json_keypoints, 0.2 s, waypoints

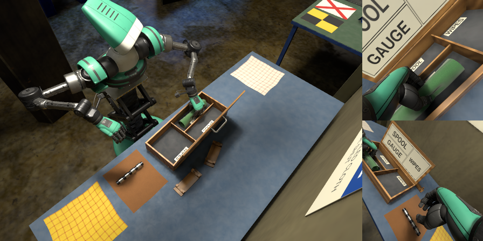R 412 -317 1084, 8 5 -100, 90 42 10, 17, tips 15 31 125, 21 63 125, 4 62 126, -13 63 121, -28 65 110. L 474 178 858, -8 1 -100, -99 11 8, 16, tips 19 -22 126, 22 -55 127, 3 -51 126, -12 -52 122, -28 -51 110. Base. Camera 1028 -530 2069, -39 41 -82, 71 71 2
{"right": {"points": [401.9, -322.7, 1203.9, 395.3, -324.8, 1082.7, 428.5, -309.3, 1086.2], "thumb": [14.8, 30.9, 124.6], "index": [20.8, 63.1, 125.4], "middle": [3.7, 62.3, 125.5], "ring": [-12.9, 62.8, 121.1], "little": [-27.8, 65.3, 109.5]}, "left": {"points": [484.2, 177.5, 977.7, 456.4, 180.2, 859.6, 492.1, 176.3, 856.6], "thumb": [19.5, -21.9, 125.7], "index": [21.9, -55.3, 127.0], "middle": [3.1, -50.7, 126.1], "ring": [-11.9, -51.6, 121.5], "little": [-28.2, -51.0, 109.5]}, "base": [0.0, 0.0, 0.000]}

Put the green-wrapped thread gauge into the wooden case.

{"right": {"points": [401.8, -323.7, 1204.5, 395.1, -325.8, 1083.2, 428.7, -310.0, 1086.8], "thumb": [14.0, 31.1, 123.6], "index": [20.9, 63.6, 125.3], "middle": [3.7, 61.9, 125.5], "ring": [-12.4, 62.7, 121.4], "little": [-27.9, 65.4, 109.5]}, "left": {"points": [482.6, 176.7, 976.3, 461.4, 179.2, 857.7, 482.8, 176.8, 855.8], "thumb": [18.7, -61.3, 111.9], "index": [19.6, -33.2, 117.9], "middle": [4.3, -42.9, 121.4], "ring": [-11.5, -49.0, 120.4], "little": [-27.1, -50.0, 109.6]}, "base": [-0.3, 0.4, 0.000]}
